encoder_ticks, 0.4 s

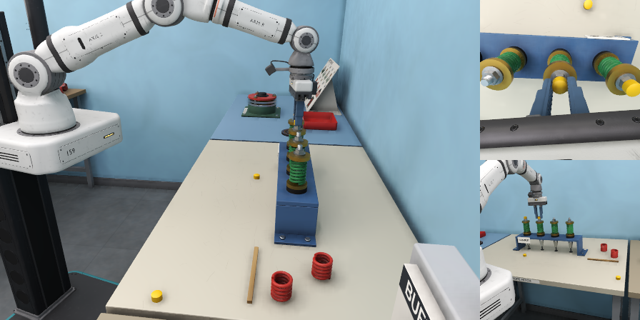R joints -21 60 49 0 72 0, 737 265 226, 0 0 -100, -37 93 0, 20. Torso joints 591. Base. Camera 928 -724 507, -32 87 -38, 94 35 1
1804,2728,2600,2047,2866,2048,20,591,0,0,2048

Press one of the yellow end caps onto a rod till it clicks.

1805,2735,2603,2047,2857,2047,0,590,0,0,2048
